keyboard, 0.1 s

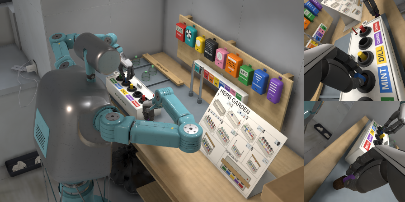R 0 1111 1460, 0 100 0, -50 0 86, 8, tips 16 33 125, 24 56 126, 6 57 127. L -129 1065 1770, 1 100 -4, -87 3 50, 7, tips 15 -36 124, 24 -57 126, 7 -58 125. Base. Camera 1193, 1 57 82, 100 -1 0

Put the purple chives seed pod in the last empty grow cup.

R> x8 thumb 0 5 -1 index 0 -1 -1 middle 0 -1 -1 L> f1 x7
